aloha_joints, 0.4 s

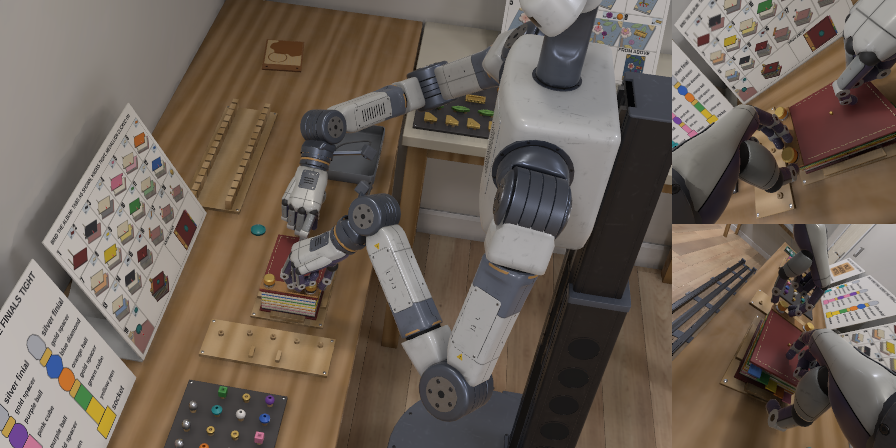R joints 37 36 -56 105 77 -58 -37, 449 -24 70, 1 17 -98, 9 98 18, 41, tips 15 8 117, 15 86 118, 6 43 74, -10 40 66, -21 39 60. L joints 8 21 -35 133 -4 -101 45, 417 126 91, 0 -1 -100, -99 -13 0, 28, tips 15 -25 124, 24 -69 125, 6 -68 125, -10 -40 66, -22 -39 59. Torso joints 735. Base. Camera 230 1342 1325, 9 -75 -66, -98 -17 6
[0.141, 0.360, -0.615, 2.322, -0.078, -1.761, 0.793, 0.29, 0.015, -0.025, 0.124, 0.024, -0.069, 0.125, 0.006, -0.068, 0.125, -0.010, -0.040, 0.066, -0.022, -0.039, 0.059, 0.653, 0.625, -0.974, 1.840, 1.342, -1.006, -0.647, 0.43, 0.015, 0.008, 0.117, 0.015, 0.086, 0.118, 0.006, 0.043, 0.074, -0.010, 0.040, 0.066, -0.021, 0.039, 0.060, 0.735, 0.000, 0.000, 0.000]

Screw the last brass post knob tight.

[0.107, 0.020, -0.599, 2.185, -0.624, -2.017, 1.008, 0.26, 0.015, -0.027, 0.124, 0.023, -0.065, 0.125, 0.006, -0.065, 0.125, -0.010, -0.040, 0.065, -0.021, -0.039, 0.059, 0.652, 0.627, -0.974, 1.842, 1.342, -1.006, -0.647, 0.43, 0.015, 0.009, 0.118, 0.015, 0.086, 0.118, 0.006, 0.043, 0.074, -0.010, 0.040, 0.066, -0.021, 0.039, 0.060, 0.735, 0.000, 0.000, 0.000]
